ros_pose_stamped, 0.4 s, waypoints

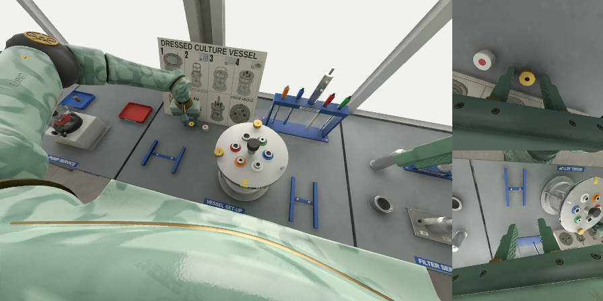R 295 -254 1164, 1 24 -97, -25 94 23, 34. L 500 281 837, 0 -1 -100, -17 99 -1, 45. Base. Head 15 62. Camera 119 16 1385, 46 12 -88, 25 -97 0
right_pose: {position: {x: 0.2949, y: -0.2539, z: 1.1636}, orientation: {x: -0.126, y: 0.985, z: 0.119, w: 0.020}}
right_gripper: {position: 0.0341}
left_pose: {position: {x: 0.5003, y: 0.2809, z: 0.8369}, orientation: {x: 0.084, y: -0.996, z: 0.004, w: 0.002}}
left_gripper: {position: 0.0448}
base: {forward: 0.0000, left: 0.0000, turn_left: 0.000}
head: {pan: 0.255, tilt: 1.075}

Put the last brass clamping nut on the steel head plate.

right_pose: {position: {x: 0.2945, y: -0.2542, z: 1.1633}, orientation: {x: -0.126, y: 0.985, z: 0.119, w: 0.020}}
left_pose: {position: {x: 0.5009, y: 0.2809, z: 0.8372}, orientation: {x: 0.084, y: -0.996, z: 0.004, w: 0.001}}
left_gripper: {position: 0.0048}
base: {forward: -0.0001, left: -0.0001, turn_left: 0.000}
head: {pan: 0.254, tilt: 1.074}
